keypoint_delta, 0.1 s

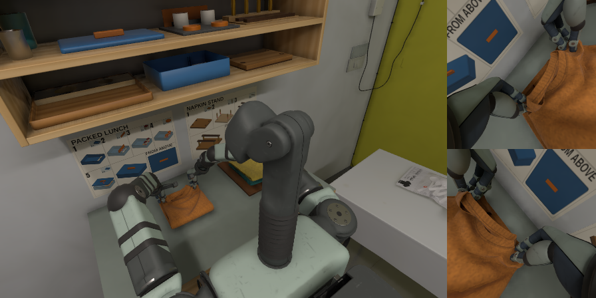R -186 768 854, -7 98 -16, -68 7 73, 1, tips 13 31 106, 17 44 106, 4 45 105, -11 39 102. L -305 767 772, 16 99 -1, 37 -7 -93, 0, tips 7 -36 103, 16 -45 106, 3 -49 104, -11 -40 102. Base. Camera 800, -3 55 83, 100 6 0

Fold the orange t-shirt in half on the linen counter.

R497500502498500504504499497t501506497i501499499m499503500r499509501 L499500503t506499498i501501499m500498501r500493500
